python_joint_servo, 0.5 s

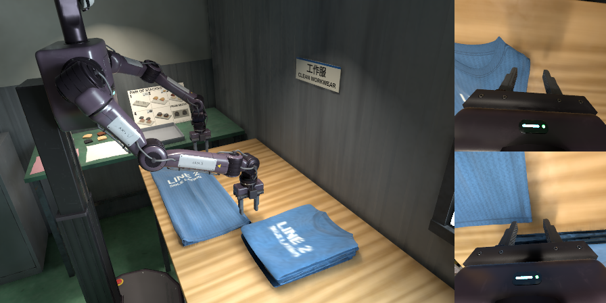R joints 29 2 -5 46 -15 -76 101, 570 -201 67, -3 -1 -100, 99 13 -3, 54. L joints 63 44 -107 53 -51 5 21, 489 410 65, -3 -1 -100, 99 14 -3, 53. Torso joints 944. Base. Camera 271 -1204 842, 20 88 -44, 97 -25 -6
right.servo_j([0.507, 0.033, -0.087, 0.804, -0.270, -1.325, 1.761])
right.gripper.move(0.054)
left.servo_j([1.099, 0.768, -1.874, 0.920, -0.882, 0.095, 0.374])
left.gripper.move(0.053)
torso.move(0.944)
base.move(0.000, 0.000, 0.000)

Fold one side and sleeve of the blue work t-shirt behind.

right.servo_j([0.407, 0.013, -0.050, 1.049, -0.298, -1.455, 1.778])
right.gripper.move(0.063)
left.servo_j([1.161, 0.896, -1.839, 1.153, -0.928, -0.005, 0.430])
left.gripper.move(0.062)
